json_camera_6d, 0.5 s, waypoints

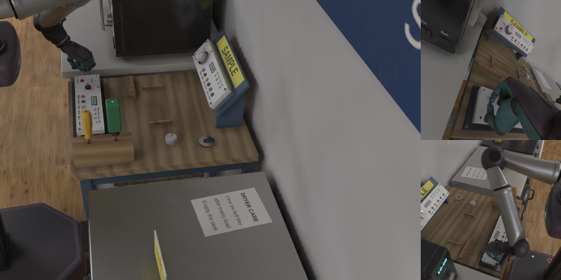R -476 -257 2013, -5 76 65, 99 10 -4, 0, tips 17 35 106, 19 54 108, 7 44 69, -10 41 61, -21 40 56. Base. Camera 1209, 5 -76 -65
{"arm": {"position": [-0.476, -0.257, 2.013], "rotation": [0.096, -0.647, 0.756, 0.994, 0.104, -0.038], "gripper": 0.000, "thumb": [0.017, 0.035, 0.106], "index": [0.019, 0.054, 0.108], "middle": [0.007, 0.044, 0.069], "ring": [-0.010, 0.041, 0.061], "little": [-0.021, 0.040, 0.056]}, "base": [0.000, 0.000, 0.000]}

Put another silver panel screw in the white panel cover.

{"arm": {"position": [-0.502, -0.251, 2.015], "rotation": [0.143, -0.638, 0.756, 0.988, 0.134, -0.073], "gripper": 0.000, "thumb": [0.018, 0.038, 0.105], "index": [0.019, 0.052, 0.107], "middle": [0.006, 0.044, 0.069], "ring": [-0.010, 0.041, 0.062], "little": [-0.021, 0.040, 0.056]}, "base": [0.000, 0.001, 0.000]}
